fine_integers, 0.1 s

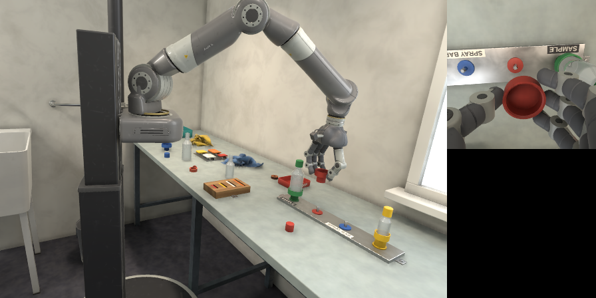R 665 -181 176, -2 7 -100, -18 98 7, 47, tips 0 -33 176, 30 27 177, 0 37 179, -30 27 177. Base. Camera 22 -997 482, 29 92 -25, 96 -28 7
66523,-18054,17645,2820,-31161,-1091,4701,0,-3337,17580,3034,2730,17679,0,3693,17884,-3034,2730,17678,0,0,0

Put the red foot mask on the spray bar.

66757,-18628,12730,2618,-31212,-923,3203,0,-2677,17466,3034,2669,17668,0,2458,17662,-3034,2670,17667,3,0,0
